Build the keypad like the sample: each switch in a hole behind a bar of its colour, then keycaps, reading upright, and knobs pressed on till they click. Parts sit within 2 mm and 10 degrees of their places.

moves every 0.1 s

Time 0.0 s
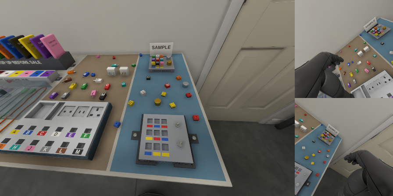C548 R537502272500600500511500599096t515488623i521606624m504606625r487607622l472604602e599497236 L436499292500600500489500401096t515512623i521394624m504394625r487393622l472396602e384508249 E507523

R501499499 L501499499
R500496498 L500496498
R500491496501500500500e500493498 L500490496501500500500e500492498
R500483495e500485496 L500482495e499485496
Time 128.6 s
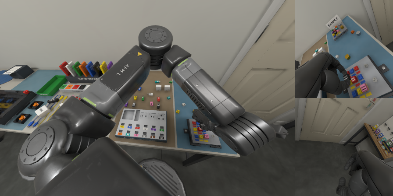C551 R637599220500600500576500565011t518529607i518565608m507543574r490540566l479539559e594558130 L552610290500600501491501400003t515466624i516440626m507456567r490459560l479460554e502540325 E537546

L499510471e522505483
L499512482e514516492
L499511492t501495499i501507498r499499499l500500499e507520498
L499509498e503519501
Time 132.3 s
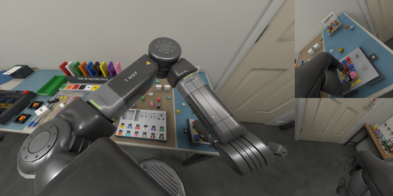C551 R637599220500600500576500565011t518529607i518565608m507543574r490540566l479539559e594558130 L552616284500600500488500401011t515472625i516436626m507456567r490458559l478460554e508546322 E537546

L496472521500495500500m500499504r500501505e484474508
L492474540500489500500i499500499m499499503r500501505l501501503e473481517
L488480557500485500500i499501499r500500502e464489523
L486488567500482500500m500500502r500500502l500500502e460493524
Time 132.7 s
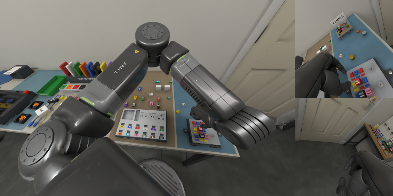C551 R637599221500600500576500565011t518529607i518565608m507543574r490540566l479539559e594558130 L550607295500600500498500400011t515472625i515435626m506455571r490460564l479461557e498538328 E537546

L486494569500482500500m500500502e462486518
L487499568500482500500l500500501e468489513
L487501569500481500500l500499501e471496512
L486504568500482500500m500501501e476505511
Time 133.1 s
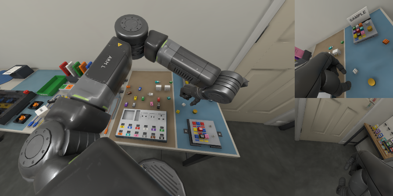C551 R637599220500600500576500565011t518529607i518565608m507543574r490540566l479539559e594558130 L545605322500600499523500403011t515472625i515435625m506455572r490460566l478461559e484535334 E537546

L486506568501482500500e481507509
L486509568501482500500m500501501
L486512567501482500500m500500501
L487513566501482500500m500500501
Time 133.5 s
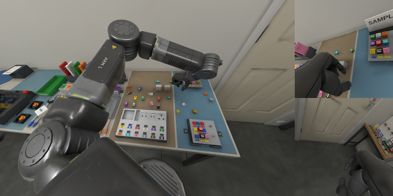C551 R637599220500600500576500565011t518529607i518565608m507543574r490540566l479539559e594558129 L540608349500600499547500412011t515471625i515435625m506456573r490460566l478461559e477539338 E537546

L487515564501483500500
L488518560501484499500e508518501
L490520551501487499500e510522500
L493520537501490500500
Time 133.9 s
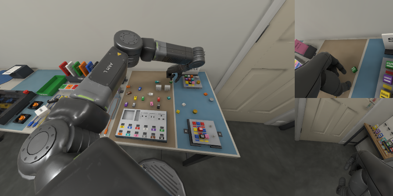C551 R637599220500600500576500565011t518529607i518565608m507543574r490540566l479539559e594558129 L535616377500600500568500426011t515471625i515435625m506456574r490460566l478461559e479546338 E537546

L494520523500494500500
L498517510501497499500
L499514503
L500510499
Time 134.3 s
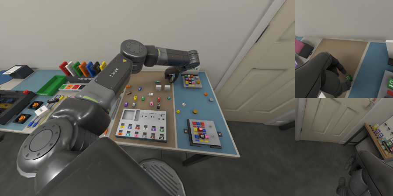C551 R637599220500600500576500565011t518529607i518565608m507543574r490540566l479539559e594558129 L534624383500600500572500431011t515471625i515435625m506456574r490460566l478461559e482553338 E537546

L500507499
hold
L499501500
hold
Lt500499500
hold
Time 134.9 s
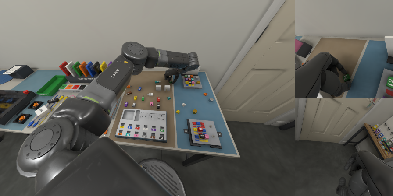C551 R637599220500600500576500565011t518529607i518565608m507543574r490540566l479539559e594558129 L534626383500600500572500431011t515472625i515436625m506456574r490460566l478461559e482554338 E537546

hold
Lt500496499i500502500
Lt500494499i501504500
Lt500494500
Li501505500
Lt500499500i500505500
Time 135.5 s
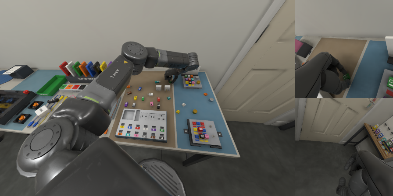C551 R637599220500600500576500565011t518529607i518565608m507543574r490540566l479539559e594558129 L534626383500600500572500431005t515466625i516437626m506456574r490460566l478461559e482554338 E537546

Lt500498499i500504499m500500499
Lt501495498i501506498m500500497r500500497l501500498
Li501505498
Lt500493498i501507498m500500497r500500497l501500497
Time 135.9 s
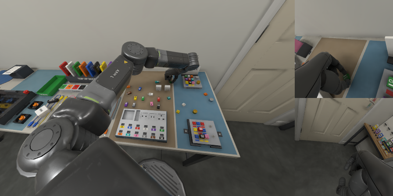C551 R637599220500600500576500565011t518529607i518565608m507543574r490540566l479539559e594558129 L534626383500600500572500431004t515466624i516439625m506456572r490460564l479461558e482554338 E537546

Lm500500497r500500497
Lm500500497l500500498
Lm500500497r500499497l500500498
hold
hold
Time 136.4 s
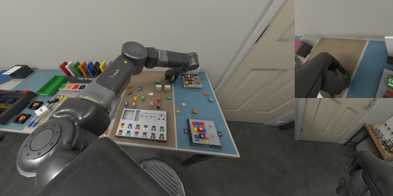C551 R637599220500600500576500565011t518529607i518565608m507543574r490540566l479539559e594558129 L534626383500600500572500431003t515466624i515439625m507456568r490459560l479460555e482554338 E537546

L499499499m500500498r500499499l500499499
L499498500
L499495500500501500500
L499490499500502500500
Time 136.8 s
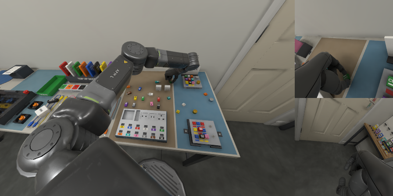C551 R637599220500600500576500565011t518529607i518565608m507543574r490540566l479539559e594558129 L534625383500600500572500430003t515466624i515439625m507456566r490458559l478460554e482554338 E537546

L500486494500507500500
L501483488500516500500
L502483481500527500500e474480506
L503484475500536500500e468478506
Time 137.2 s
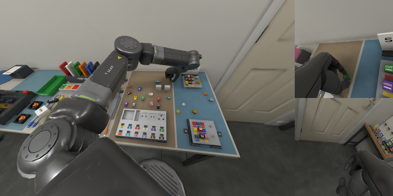C551 R637599220500600500576500565011t518529607i518565608m507543574r490540566l479539559e594558129 L535620380500600500561500420003t515466624i515439625m507456566r490458559l478460554e476548339 E537546

L504486471499541500500e465481505
L504488470499543500500e464485504
L505489470500542500500e467487502
L504491469500543500500e468490501
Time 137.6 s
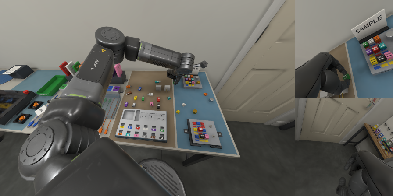C551 R637599220500600500576500565011t518529607i518565608m507543574r490540566l479539559e594558129 L537615369500600500509500400003t515466624i515439625m507456566r490458559l478460554e462542341 E537546

L505491469499543499500e468493500
L504493470499543499500e468498500
L505493471499543499500e472498499
L504495471500543500500
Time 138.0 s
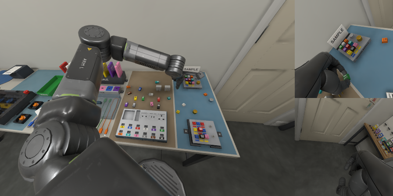C551 R637599220500600500576500565011t518529607i518565608m507543574r490540566l479539559e594558130 L540612355500600500445500417003t515466624i515439625m507456566r490458559l478460554e450540341 E537546

L505493471500542500500
L504495470499543500500
Re500501500 L505495470499543499500e490497498
L505496471500543499500
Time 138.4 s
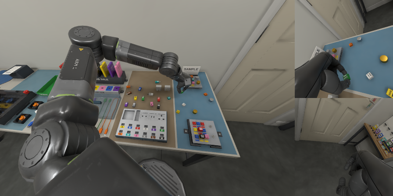C551 R637599220500600500576500565011t518529607i518565608m507543574r490540566l479539559e594558130 L542610343499600500407499462003t515466624i515439625m507456566r490458559l478460554e444540341 E537546

L505496471500543500500
L505497471499543500500
L506497470499544500500
L505498470500544500500
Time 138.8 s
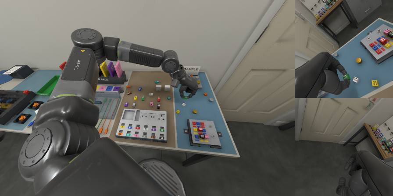C551 R637599220500600500576500565011t518529607i518565608m507543574r490540566l479539559e594558130 L544609331499600500402499520003t515466624i515439625m507456566r490458559l478460554e446543342 E537546

L505498469500545499500
L505499470499544499500e527516503
L505500470499544500500t502494499
L505500470500544500500
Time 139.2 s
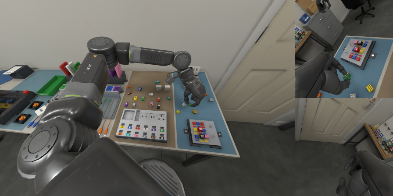C551 R637599220500600500576500565011t518529607i518565608m507543574r490540566l479539559e594558130 L546609319500600500431500572003t515466624i516439625m507456566r490458559l478460554e456550343 E537546

L505502469500544500500
L505503470500543499500e544509495
L504505473500540500500e541506493
L503506477500534500500e536506492
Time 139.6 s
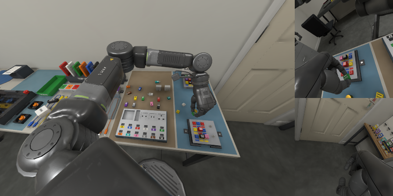C551 R637599220500600500576500565011t518529607i518565608m507543574r490540566l479539559e594558130 L548610306500600500483500599003t516466625i516440625m507456566r490458559l478460554e472553341 E537546

L502507482500526500500e529506492
L501509488500518500500
L500510493500510500500t500493498
L500510497500505500500
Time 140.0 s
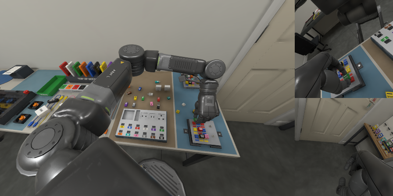C551 R637599220500600500576500565011t518529607i518565608m507543574r490540566l479539559e594558130 L549614301500600500511500599003t516466625i516440625m507456566r490458559l478460554e481556338 E537546

L500506499
L499503500
hold
hold
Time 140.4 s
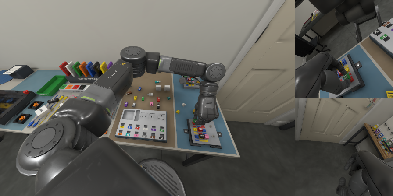C551 R637599220500600500576500565011t518529607i518565608m507543574r490540566l479539559e594558130 L549615300500600500513500599003t516466624i516439625m507456566r490458559l478460554e482557338 E537546

hold
L499500501500501500500
L499500501500502500500
L499502500
L499503500
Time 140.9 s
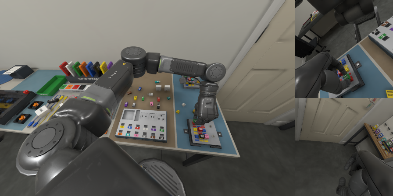C551 R637599220500600500576500565011t518529607i518565608m507543574r490540566l479539559e594558130 L549616301500600500514500599003t516466624i516439625m507456566r490458559l478460554e482558338 E537546

L499504500
L499504500
L499503500
L499502500
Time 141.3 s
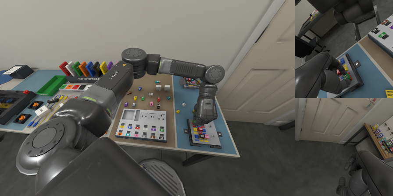C551 R637599220500600500576500565011t518529607i518565608m507543574r490540566l479539559e594558130 L549618301499600500514500599003t516466624i516439625m507456566r490458559l478460554e482559338 E537546

L499501500
hold
hold
hold
L499500500t500497499i501503499
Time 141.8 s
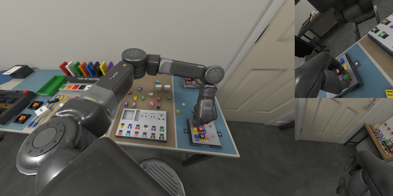C551 R637599220500600500576500565011t518529607i518565608m507543574r490540566l479539559e594558130 L549618301500600500514500599003t516466624i516439625m507456566r490458559l478460554e482559338 E537546

Lt500501500i500501500
L499501500i500499500
L499500500t500502500i499498500
L499499499t500502500i499498500
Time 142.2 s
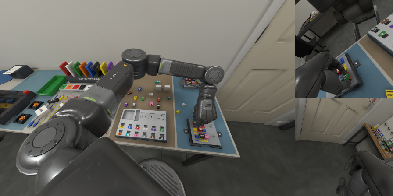C551 R637599220500600500576500565011t518529607i518565608m507543574r490540566l479539559e594558130 L549619301500600500514500599005t515467625i516438626m507456566r490458559l478460554e482560338 E537546

L499496499t500503500i499497500
L499492499t500503500i500498500m500500501r500500501l500500501
L498488502500499499500m500501503r500501503l500500502
L497485512500492500500m500501505r500502503l500500503e489490504
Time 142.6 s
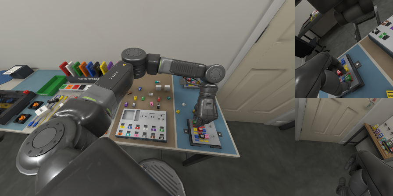C551 R637599220500600500576500565011t518529607i518565608m507543574r490540566l479539559e594558130 L549617300500600500514500599010t515471625i515436626m507456567r490458560l478460554e482558338 E537546

L495486526500483500500m500500505r500502503l500500502e479489507
L493494544500472500500m499500505r500501503l500500502e468494509
L491503555500465500500m499500502e460500509
L491512557500464500500m500500502r500500502e462505507
